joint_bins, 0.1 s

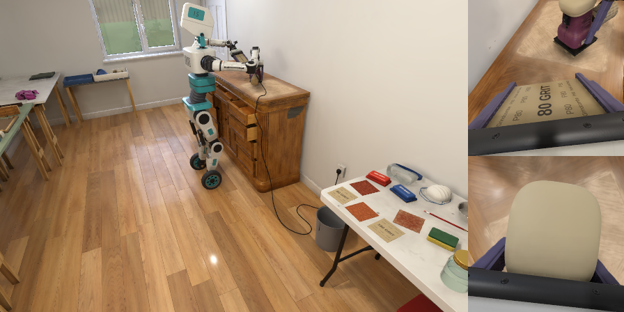R joints 83 35 -72 94 -95 87 3, 529 -99 1012, 17 26 -95, 82 -57 -1, 98. L joints 117 59 -118 100 -45 43 -45, 543 158 1088, 32 -69 -65, -91 -42 0, 111. Torso joints 388. Base. Camera -664 -2269 1669, 34 79 -52, 91 -42 -4

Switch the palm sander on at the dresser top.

124 134 128 137 127 124 126 175 118 111 136 110 136 135 118 199 128 128 128 128
